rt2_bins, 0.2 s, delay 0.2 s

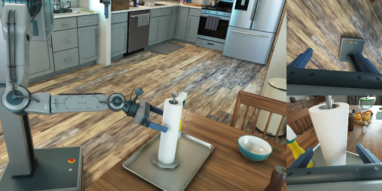R 644 -567 202, 92 -23 -32, -24 -97 0, 110. L 451 378 470, 0 0 -100, 0 -100 0, 110. Camera 379 -1378 728, 18 88 -44, 98 -17 6

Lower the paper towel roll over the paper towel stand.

0 108 133 142 128 128 128 0 128 128 128 128 128 128 0
